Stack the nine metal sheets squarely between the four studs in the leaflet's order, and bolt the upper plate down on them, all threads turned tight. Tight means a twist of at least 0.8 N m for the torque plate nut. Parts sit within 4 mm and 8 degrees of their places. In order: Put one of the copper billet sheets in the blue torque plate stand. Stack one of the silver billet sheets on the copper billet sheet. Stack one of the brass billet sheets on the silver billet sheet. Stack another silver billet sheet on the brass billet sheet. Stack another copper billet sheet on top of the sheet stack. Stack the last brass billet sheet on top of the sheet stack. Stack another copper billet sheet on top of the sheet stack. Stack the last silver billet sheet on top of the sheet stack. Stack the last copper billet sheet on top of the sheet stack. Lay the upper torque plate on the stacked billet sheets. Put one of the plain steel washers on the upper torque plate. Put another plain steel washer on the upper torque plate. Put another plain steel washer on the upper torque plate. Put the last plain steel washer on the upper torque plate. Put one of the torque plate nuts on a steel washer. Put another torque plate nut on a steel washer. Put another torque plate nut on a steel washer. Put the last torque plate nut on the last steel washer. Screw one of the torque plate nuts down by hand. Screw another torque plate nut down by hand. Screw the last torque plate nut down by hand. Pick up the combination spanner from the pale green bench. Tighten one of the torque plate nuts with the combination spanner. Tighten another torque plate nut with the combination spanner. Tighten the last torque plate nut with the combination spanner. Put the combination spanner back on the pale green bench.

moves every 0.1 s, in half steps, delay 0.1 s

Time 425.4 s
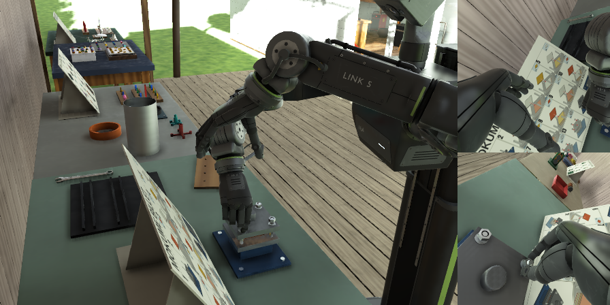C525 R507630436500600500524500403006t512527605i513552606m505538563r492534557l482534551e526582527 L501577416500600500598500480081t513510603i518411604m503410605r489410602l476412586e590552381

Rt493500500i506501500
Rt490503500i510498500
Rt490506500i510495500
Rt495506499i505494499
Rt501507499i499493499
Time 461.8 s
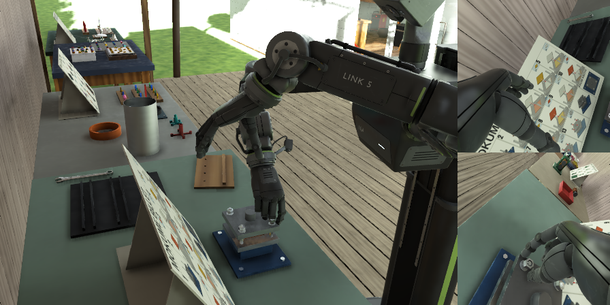C525 R524630443500600500524500403002t501528605i524549606m505537561r492534555l482534549e523577538 L501577416500600500598500480081t513510603i518411604m503410605r489410602l476412586e590552381

Rt507505500i496495499m500500501r500500501
Rl500500501
Rt506503499i497497498
Rt507503499i497497498
Ri496497498
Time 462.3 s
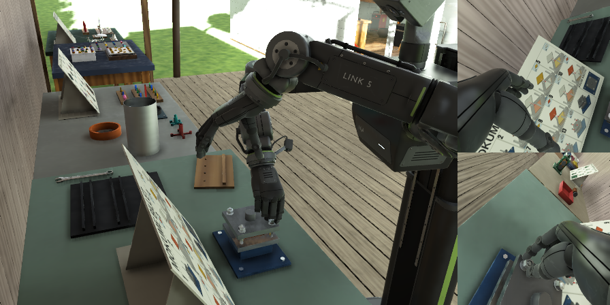C525 R524630443500600500524500403000t505531605i520546606m505537562r492534556l482534550e523577538 L501577416500600500598500480081t513510603i518411604m503410605r489410602l476412586e590552381

Rt507504498i496496498
Rt507505498i496495498
Rt507506498
Rm500501501
Rt503500500i499500500
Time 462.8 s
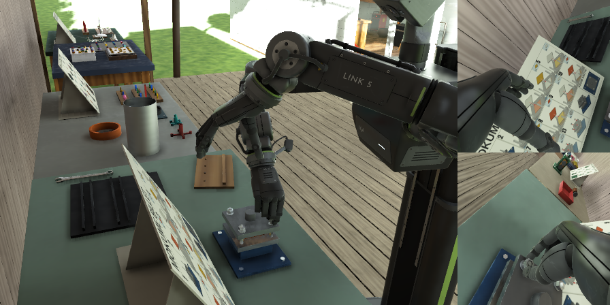C525 R524630442500600500524500403002t511528605i514549606m505537562r492534556l482534550e523577538 L501577416500600500598500480081t513510603i518411604m503410605r489410602l476412586e590552381

Rt502497500i499503500
Rt502495500i499505500
Rt499496500i501503500
Rt494499500i506501500
Rt489503500i509497500
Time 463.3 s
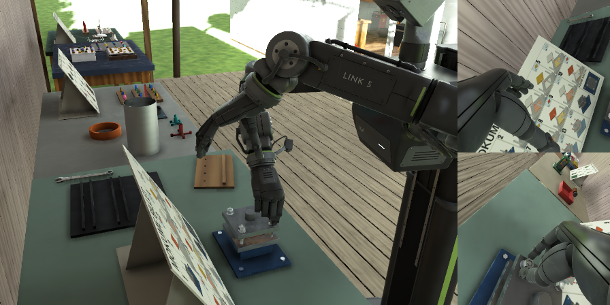C525 R524630443500600500524500403009t514524605i513554606m505538563r492534556l482534550e523577538 L501577416500600500598500480081t513510603i518411604m503410605r489410602l476412586e590552381

Rt489506500i510495500
Rt494506499i505495499
Rt501507499i500494499
Rt505507499i496493498
Rt506507500i496493499
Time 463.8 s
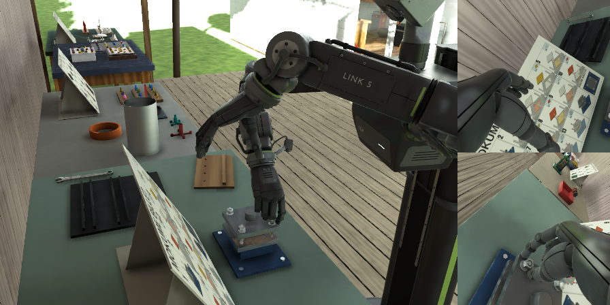C525 R524630443500600500524500403000t502530604i523548605m505538563r492534556l482534550e523577538 L501577416500600500598500480081t513510603i518411604m503410605r489410602l476412586e590552381

Rt506504500i497496499
hold
Rt506503499i497497498
Rt507503499i497497499
Ri496496498
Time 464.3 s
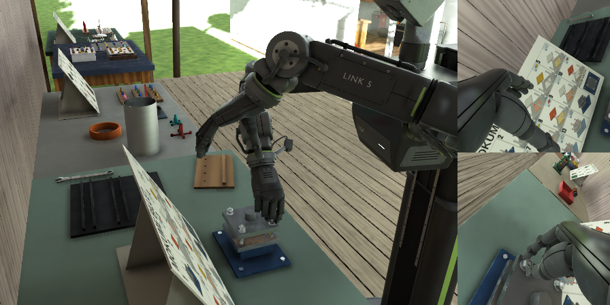C525 R524630443500600500524500403000t505531605i520547606m505538563r492534556l482534550e523577538 L501577416500600500598500480081t513510603i518411604m503410605r489410602l476412586e590552381

Rt507504498i496496498
Rt507505498i496495498
Rt507506498
hold
Rt503498500i499502500
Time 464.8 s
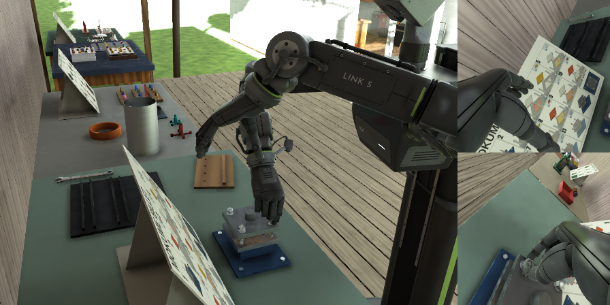C525 R524630442500600500524500403003t511528605i514550606m505538563r492534556l482534550e523577538 L501577416500600500598500480081t513510603i518411604m503410605r489410602l476412586e590552381

Rt502495500i499504500
Rt500495500i500504500
Rt496497500i504502500
Rt491501500i509499500
Rt489505500i510496500
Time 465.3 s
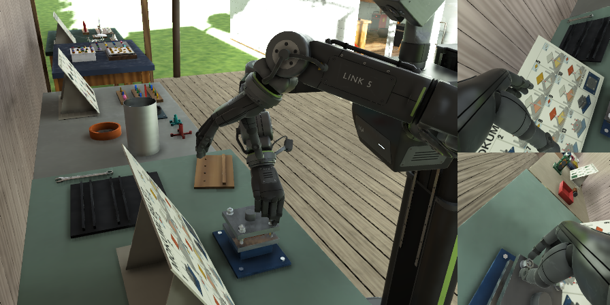C525 R524630443500600500524500403010t512524605i514554606m505538563r492534556l482534550e523577538 L501577416500600500598500480081t513510603i518411604m503410605r489410602l476412586e590552381

Rt492507500i507495500
Rt498507499i502494499
Rt503507499i497493498
Rt506507499i495492498
Rt506504500i496495499
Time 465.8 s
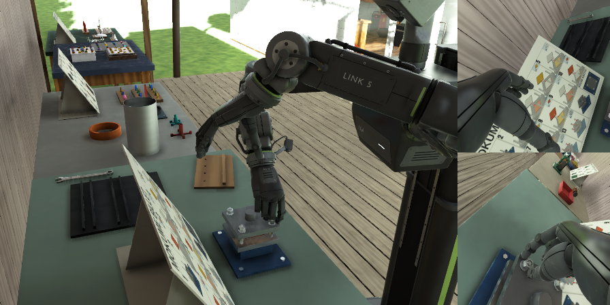C525 R524630443500600500524500403000t503532604i523546605m505538563r492534556l482534550e523577538 L501577416500600500598500480081t513510603i518411604m503410605r489410602l476412586e590552381

Rt506503500i498496499
Ri498497499
Rt506504499i497497498
Rt507504498i496496498
Rt508504498i496496498
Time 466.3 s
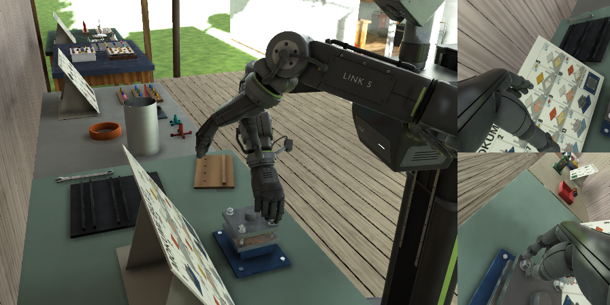C525 R524630442500600500524500403000t506531605i520547606m505538563r492534556l482534550e523577538 L501577416500600500598500480081t513510603i518411604m503410605r489410602l476412586e590552381

Ri496495498
Rt507506498
hold
Rt503499500i499501500
Rt502496500i499504500
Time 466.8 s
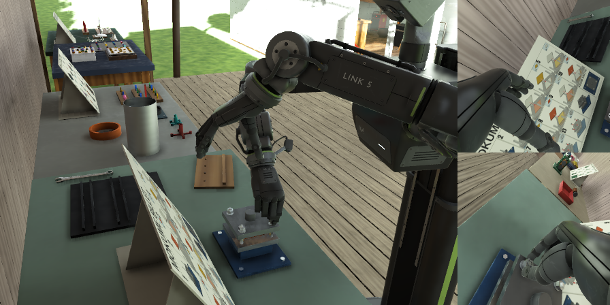C525 R524630442500600500524500403003t512528605i513550606m505538563r492534556l482534550e523577538 L501577416500600500598500480081t513510603i518411604m503410605r489410602l476412586e590552381

Rt501495500i499505500
Rt497497500i502503500
Rt493500500i507500500
Rt489504500i510497500
Rt490506500i509495500
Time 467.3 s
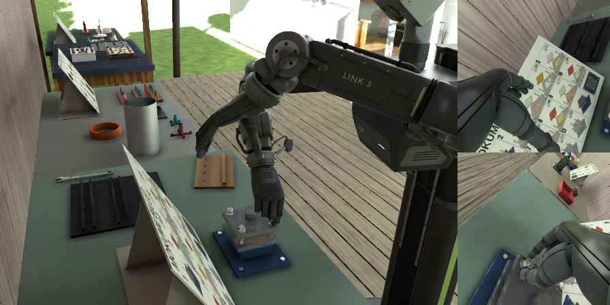C525 R524630443500600500524500403010t510524605i516554606m505538563r492534556l482534550e523577538 L501577416500600500598500480081t513510603i518411604m503410605r489410602l476412586e590552381

Rt495506500i504494500
Rt502507499i499493499
Rt506508499i496492498
Rt507505500i496494499
Rt506503500i497496499
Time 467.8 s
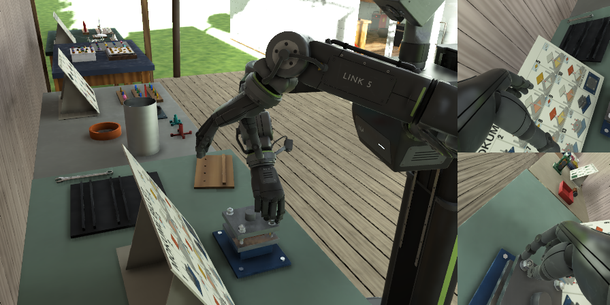C525 R524630443500600500524500403000t504532604i522546605m505538563r492534556l482534550e523577538 L501577416500600500598500480081t513510603i518411604m503410605r489410602l476412586e590552381

hold
Rt506503499i497497498
Rt507503499i497497498
Rt507504498i496496498
Rt507504498i496496498
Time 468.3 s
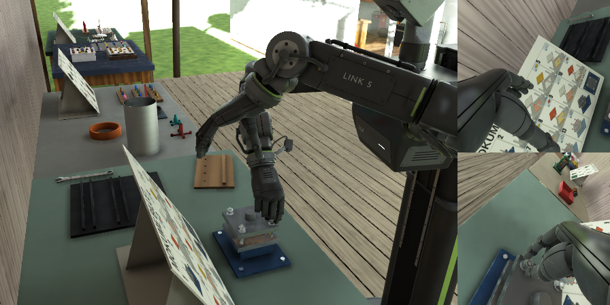C525 R524630442500600500524500403000t506530605i519548606m505538563r492534556l482534550e523577538 L501577416500600500598500480081t513510603i518411604m503410605r489410602l476412586e590552381

Rt507505498i496495498
Rt507506498
Rt504500500i499500500
Rt502498500i499503500
Rt501495500i499505500
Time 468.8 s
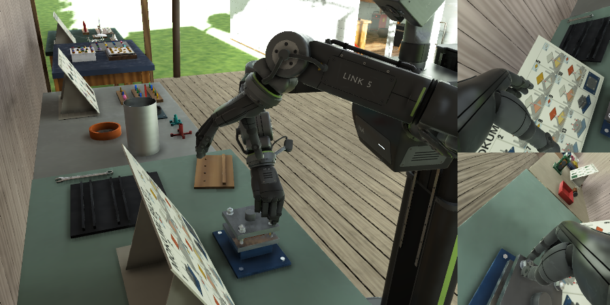C525 R524630442500600500524500403004t513528605i513550606m505538563r492534556l482534550e523577538 L501577416500600500598500480081t513510603i518411604m503410605r489410602l476412586e590552381

Rt499496500i500503500
Rt495498500i505502500
Rt490502500i509498500
Rt489505500i510495500
Rt493506500i506494500
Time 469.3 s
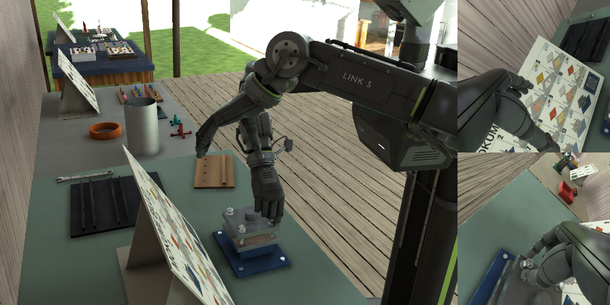C525 R524630443500600500524500403009t508524605i518554606m505538563r492534556l482534550e523577538 L501577416500600500598500480081t513510603i518411604m503410605r489410602l476412586e590552381

Rt499507499i501494499
Rt505508499i497493498
Rt507508499i496493498
Rt506504500i497496499
hold
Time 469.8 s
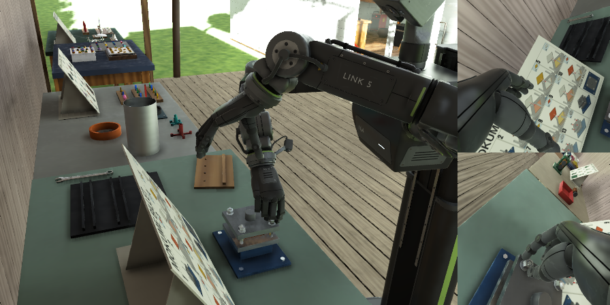C525 R524630443500600500524500403000t504532604i522546605m505538563r492534556l482534550e523577538 L501577416500600500598500480081t513510603i518411604m503410605r489410602l476412586e590552381

Rt506503500i497496499
Rt507503499i497496498
Ri496496498
Rt508504498i496496498
Ri496495498
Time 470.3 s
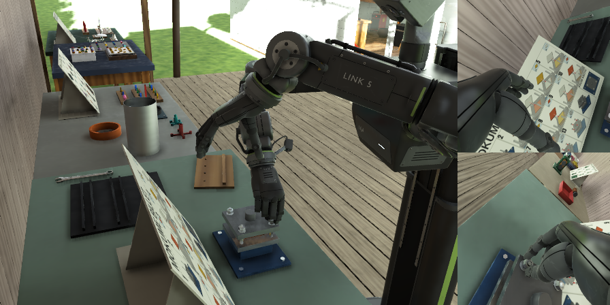C525 R524630442500600500524500403000t507530605i518548606m505538563r492534556l482534550e523577538 L501577416500600500598500480081t513510603i518411604m503410605r489410602l476412586e590552381

Rt507506498
hold
Rt503499500i499501500
Rt502496500i499504500
Rt501495500i499505500
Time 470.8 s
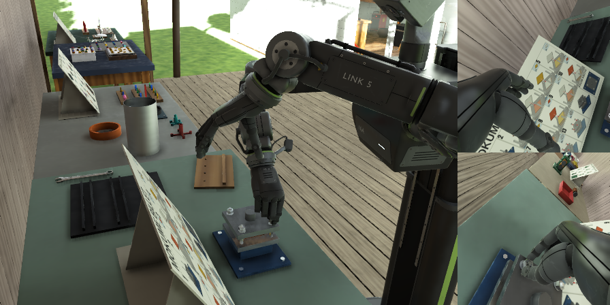C525 R524630442500600500524500403004t512528605i514550606m505538563r492534556l482534550e523577538 L501577416500600500598500480081t513510603i518411604m503410605r489410602l476412586e590552381

Rt497497500i503503500
Rt492500500i508500500
Rt489504500i510496500
Rt490506500i508495500
R503500503t497507500i503494500
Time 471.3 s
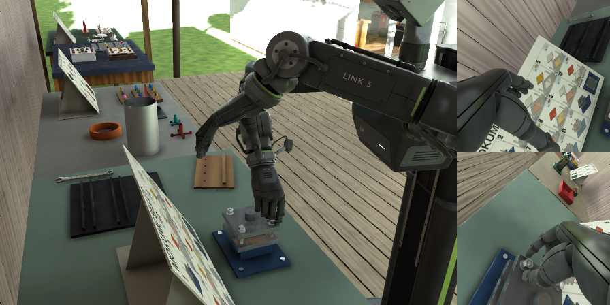C525 R524630443500600500524500403008t506525605i520553606m505538563r492534556l482534550e523577538 L501577416500600500598500480081t513510603i518411604m503410605r489410602l476412586e590552381

Rt503507499i498493499
Rt507508499i496492498
Rt507505500i496495499
Rt506503500
Rt506503499
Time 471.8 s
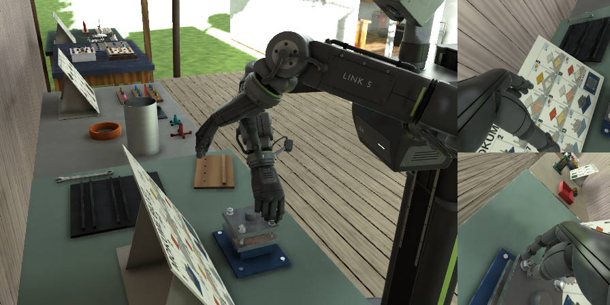C525 R524630443500600500524500403000t504532605i521546606m505538563r492534556l482534550e523577538 L501577416500600500598500480081t513510603i518411604m503410605r489410602l476412586e590552381

Rt506503499i497497498
Rt507504499i496497498
Rt508504499i496496498
Ri496496498
Rt507506498i497495498
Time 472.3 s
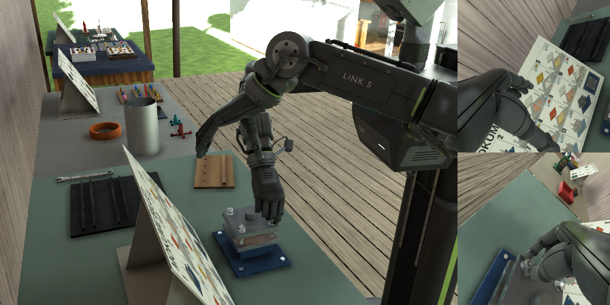C525 R524630443500600500524500403001t508529605i517548606m505538563r492534556l482534550e523577538 L501577416500600500598500480081t513510603i518411604m503410605r489410602l476412586e590552381

Rt506506498
Rt504500500i499500500
Rt502497500i499503500
Rt501495500i499505500
Rt498496500i501503500
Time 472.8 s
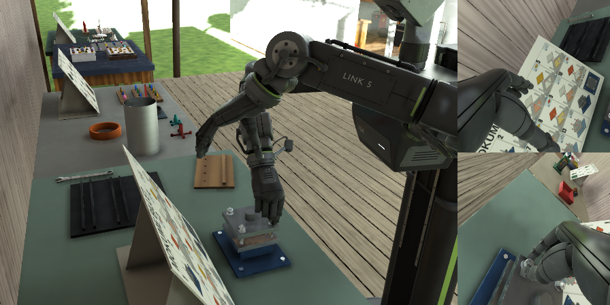C525 R524630443500600500524500403005t513527605i513551606m505538563r492534556l482534550e523577538 L501577416500600500598500480081t513510603i518411604m503410605r489410602l476412586e590552381

Rt494499500i506501500
Rt490503500i510497500
Rt490506500i510495500
Rt494506499i505494499
Rt501507499i500494499
